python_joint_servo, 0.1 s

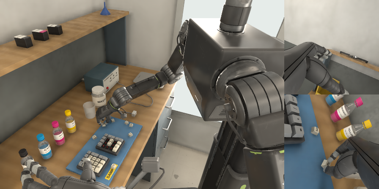R joints 1 36 -30 105 2 -58 28, 452 -246 35, 5 -24 -97, 98 18 1, 4, tips 13 28 105, 13 51 106, 5 37 59, -8 34 53, -18 33 48. L joints -17 37 31 133 82 -35 35, 446 283 423, 51 -82 -26, -82 -38 -42, 81, tips 13 10 103, 18 -89 104, 3 -89 105, -11 -90 102, -24 -88 86. Torso joints 847. Base. Camera 323 513 732, -7 -82 -57, -100 6 3
right.servo_j([0.012, 0.630, -0.522, 1.841, 0.033, -1.013, 0.482])
right.gripper.move(0.004)
right.move_thumb(0.013, 0.028, 0.105)
right.move_index(0.013, 0.051, 0.106)
right.move_middle(0.005, 0.037, 0.059)
right.move_ring(-0.008, 0.034, 0.053)
right.move_little(-0.018, 0.033, 0.048)
left.servo_j([-0.302, 0.647, 0.539, 2.325, 1.429, -0.608, 0.603])
left.gripper.move(0.081)
left.move_thumb(0.013, 0.010, 0.103)
left.move_index(0.018, -0.089, 0.104)
left.move_middle(0.003, -0.089, 0.105)
left.move_ring(-0.011, -0.090, 0.102)
left.move_little(-0.024, -0.088, 0.086)
torso.move(0.847)
base.move(0.000, 0.000, 0.000)

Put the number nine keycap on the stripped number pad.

right.servo_j([0.066, 0.787, -0.599, 1.931, 0.259, -0.918, 0.290])
right.gripper.move(0.000)
right.move_thumb(0.013, 0.031, 0.104)
right.move_index(0.014, 0.047, 0.105)
right.move_ring(-0.008, 0.033, 0.054)
right.move_little(-0.018, 0.033, 0.047)
left.servo_j([-0.301, 0.647, 0.538, 2.326, 1.428, -0.608, 0.604])
